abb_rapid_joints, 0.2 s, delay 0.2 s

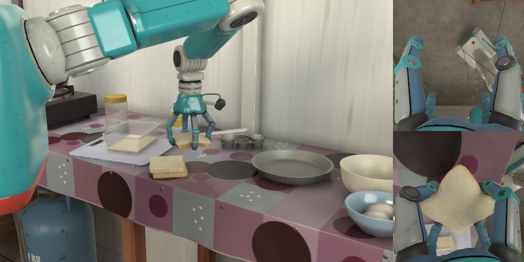R joints 83 92 -107 99 102 -59 -78, 400 -513 88, 0 1 -100, -10 99 1, 77, tips 0 -47 123, 45 0 123, 0 43 123, -44 0 123. L joints 102 20 -64 80 -80 101 -8, 418 -32 299, 0 0 -100, 0 -100 0, 126, tips 0 73 123, 73 0 123, 0 -73 123, -73 0 123. Torso joints 447. Camera -739 -350 456, 95 -15 -29, -16 -99 -1
T_ROB_R: MoveAbsJ [82.5,92.1,-106.6,99.0,102.2,-59.0,-78.5], vmax, fine, tool0;
T_ROB_R: g_MoveTo 76.5;
T_ROB_R: Set_thumb [0.0,-46.7,123.2];
T_ROB_R: Set_index [45.0,0.0,123.3];
T_ROB_R: Set_middle [0.0,43.3,123.4];
T_ROB_R: Set_ring [-44.1,0.0,123.4];
T_ROB_L: MoveAbsJ [102.3,20.2,-63.8,79.5,-80.3,101.0,-7.9], vmax, fine, tool0;
T_ROB_L: g_MoveTo 126.1;
T_ROB_L: Set_thumb [0.0,72.7,123.1];
T_ROB_L: Set_index [72.8,0.0,123.1];
T_ROB_L: Set_middle [0.0,-72.8,123.1];
T_ROB_L: Set_ring [-72.8,0.0,123.1];
Set_torso [447.4];

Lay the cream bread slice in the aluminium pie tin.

T_ROB_R: MoveAbsJ [77.1,96.1,-105.0,88.1,108.4,-59.5,-95.8], vmax, fine, tool0;
T_ROB_R: g_MoveTo 75.7;
T_ROB_R: Set_index [43.7,0.0,123.2];
T_ROB_R: Set_middle [0.0,42.0,123.4];
T_ROB_R: Set_ring [-42.7,0.0,123.3];
